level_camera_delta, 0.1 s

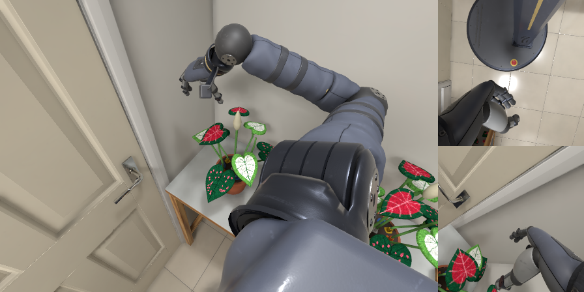R -45 361 515, 14 93 34, -90 -3 44, 90, tips 15 -6 124, 24 99 125, 7 99 125, -10 40 66, -22 39 59. L -51 1042 -416, 22 59 -78, 9 -80 -59, 21, tips 15 -29 124, 21 -64 125, 4 -65 125, -12 -65 122, -28 -67 109. Base. Head -56 49. Camera 1635, 0 75 66, 100 0 0

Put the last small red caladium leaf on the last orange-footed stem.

R501500500500500500499t500500500m500500500l500501500 L500500500500500500501t500500500i500500500m500500501l500500500 B496500500
